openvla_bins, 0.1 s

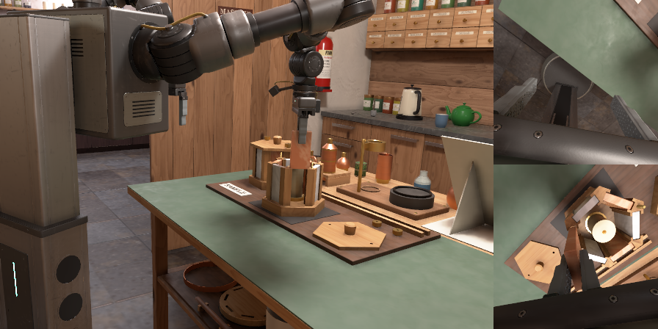R 155 -73 1250, -3 97 23, -5 -23 97, 14. L -238 -135 1306, -4 97 23, 85 15 -50, 110. Base. Camera 1252, 3 -97 -23

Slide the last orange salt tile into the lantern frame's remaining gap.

128 134 130 128 128 128 0 128 128 128 128 128 128 255 128 128 128
